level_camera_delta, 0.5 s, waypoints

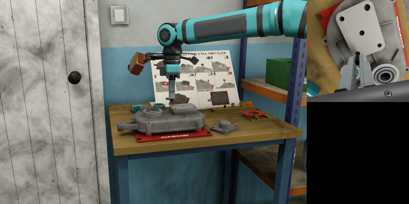R 66 233 987, 0 100 0, 3 0 -100, 8. Camera 360, 0 25 97, 100 2 0

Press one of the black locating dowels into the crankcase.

R502508500500500500492
